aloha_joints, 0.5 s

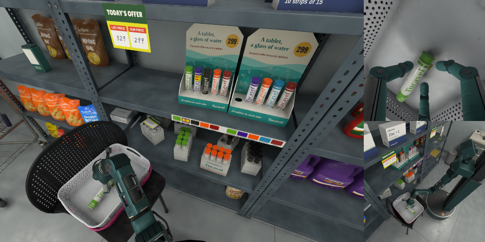R joints -43 22 94 29 -72 146, 404 398 153, 5 21 -98, -19 -96 -21, 50, tips 0 -33 153, 29 17 152, -28 16 152. Torso joints 310. Base. Head 9 43. Camera 112 13 851, 73 12 -68, 16 -99 0
[-0.755, 0.386, 1.635, 0.501, -1.250, 2.551, 0.34, 0.000, -0.033, 0.153, 0.029, 0.017, 0.152, -0.028, 0.016, 0.152, 0.310, 0.000, 0.000, 0.000, 0.161, 0.742]

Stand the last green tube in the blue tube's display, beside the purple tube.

[-0.764, 0.376, 1.566, 0.503, -1.174, 2.525, 0.34, 0.000, -0.033, 0.153, 0.029, 0.017, 0.153, -0.029, 0.017, 0.152, 0.310, 0.000, 0.000, 0.000, 0.160, 0.743]
